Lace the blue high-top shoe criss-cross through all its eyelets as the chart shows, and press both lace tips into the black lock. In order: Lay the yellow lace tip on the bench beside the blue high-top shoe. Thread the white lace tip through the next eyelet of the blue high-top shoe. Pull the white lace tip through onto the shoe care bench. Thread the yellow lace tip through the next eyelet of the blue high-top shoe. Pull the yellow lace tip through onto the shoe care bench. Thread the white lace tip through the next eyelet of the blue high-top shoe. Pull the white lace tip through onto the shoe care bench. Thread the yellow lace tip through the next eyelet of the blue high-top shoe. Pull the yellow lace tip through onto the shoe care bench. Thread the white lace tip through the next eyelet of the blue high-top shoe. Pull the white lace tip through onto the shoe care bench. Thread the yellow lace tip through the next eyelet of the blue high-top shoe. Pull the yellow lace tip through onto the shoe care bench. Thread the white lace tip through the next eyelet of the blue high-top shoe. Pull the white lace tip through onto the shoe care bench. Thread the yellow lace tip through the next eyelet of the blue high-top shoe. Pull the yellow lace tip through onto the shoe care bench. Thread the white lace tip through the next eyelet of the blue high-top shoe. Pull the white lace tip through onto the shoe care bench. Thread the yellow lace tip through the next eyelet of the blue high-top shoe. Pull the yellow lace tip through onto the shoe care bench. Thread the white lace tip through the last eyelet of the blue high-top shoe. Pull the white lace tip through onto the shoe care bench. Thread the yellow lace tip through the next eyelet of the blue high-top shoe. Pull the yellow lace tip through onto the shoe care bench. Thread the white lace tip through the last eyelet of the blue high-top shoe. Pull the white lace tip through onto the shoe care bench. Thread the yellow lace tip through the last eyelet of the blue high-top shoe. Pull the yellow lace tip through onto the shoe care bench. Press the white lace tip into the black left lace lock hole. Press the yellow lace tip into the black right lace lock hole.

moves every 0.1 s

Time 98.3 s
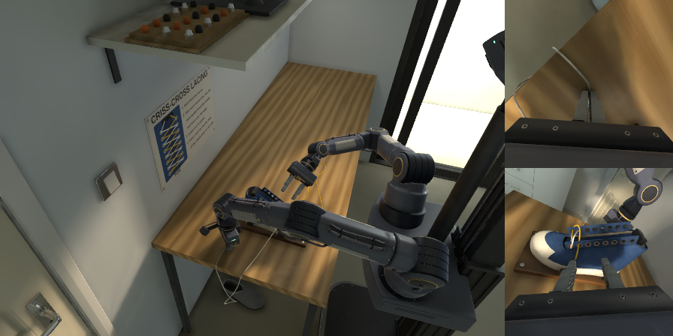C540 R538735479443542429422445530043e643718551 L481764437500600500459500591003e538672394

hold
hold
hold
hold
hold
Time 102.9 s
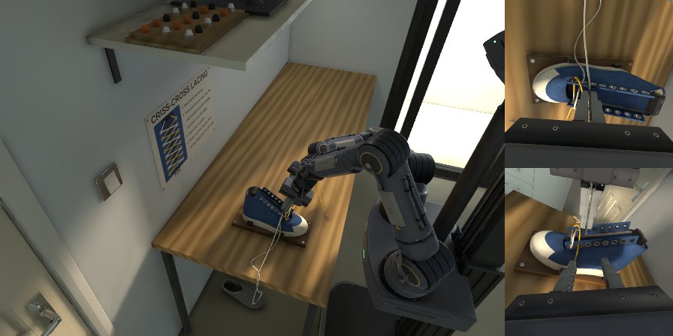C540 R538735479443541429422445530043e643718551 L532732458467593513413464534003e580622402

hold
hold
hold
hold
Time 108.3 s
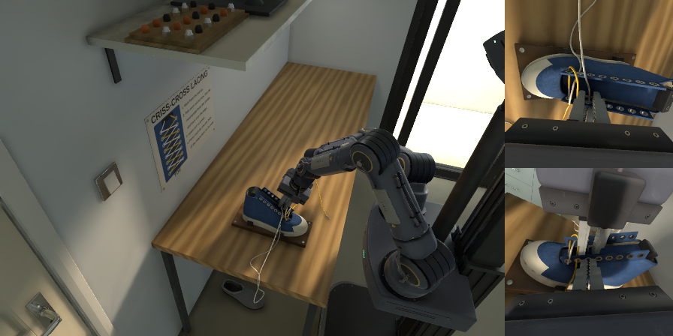C540 R533736470443541429423444530003e634718550 L531736465467593513413465534013e577626408

R501499499 L500499498
R502499502 L500499495
R503499505 L499498492
R505498510501500500500 L498497489
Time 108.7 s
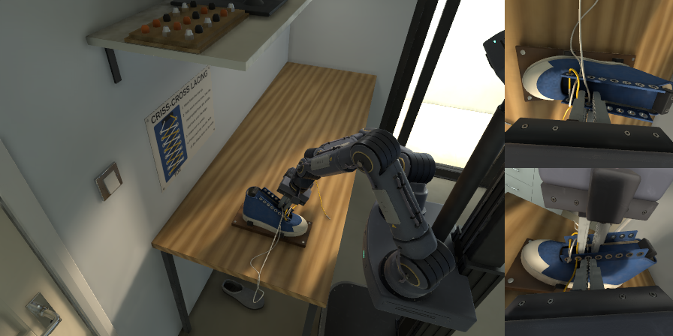C540 R534736471443541429423444530003e635718551 L531736463467593513413465534013e577625407

R507496516502501499500 L498497487
R508490524504502497500 L498497488
R510484531506502494500 L499497491
R511475536508503491500e514461510
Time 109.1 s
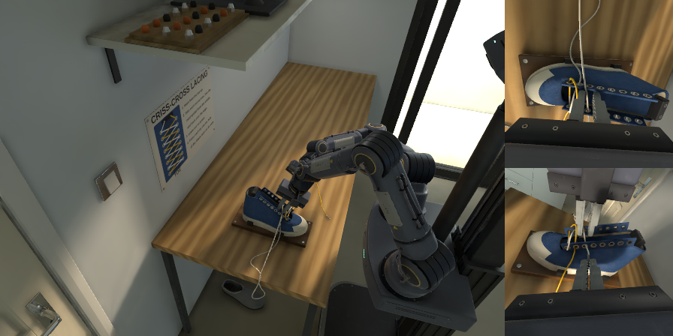C540 R537733481443547432421446529003e641711553 L530734459467593513413464534013e577624404

R512470541510505489500e512453508
R513466542512505488500
R512466541512505488500
R512465542512505488500
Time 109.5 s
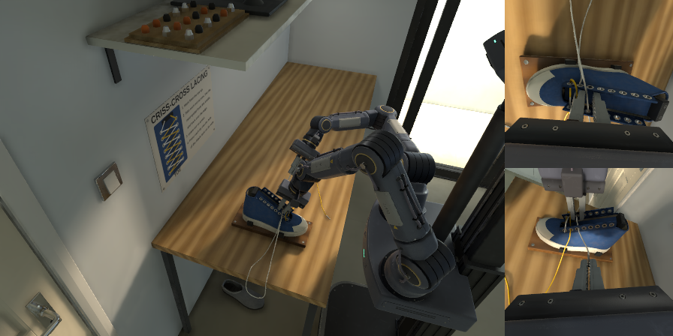C540 R542720498448565444415455527003e646691555 L530735459467593513413465534013e577624404

R513465544513506488500
R514465544513505488500e505455493
R514463544513505487500e501458491
R513464543512505487500
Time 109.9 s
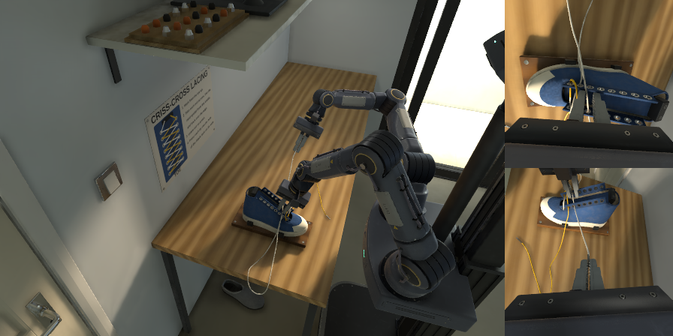C540 R548705516458582461410466527003e648671553 L530735459467593513413465534013e577624404

R513465542512505488500
R514464544513506488500
R515463545513506487500
R514463544513506487500e485471485
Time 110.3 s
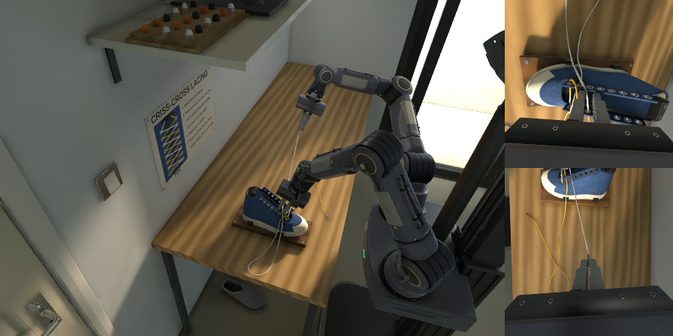C540 R553691534471593478407477529003e647655547 L530735459467593513413464534013e577624404

R514463545513505487500e482475486
R514464545513505488500e480475484
R515465544513505489500e482469478
R515465544515505491500e486468475
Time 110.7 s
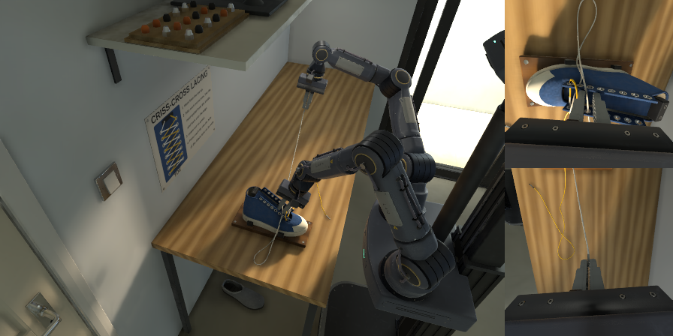C540 R559677553486599496406488533003e640644540 L530735459467593513413465534013e577624403

R515466543516504495500
R514470541517503499500
R514473540518502503500
R514473539519501505500
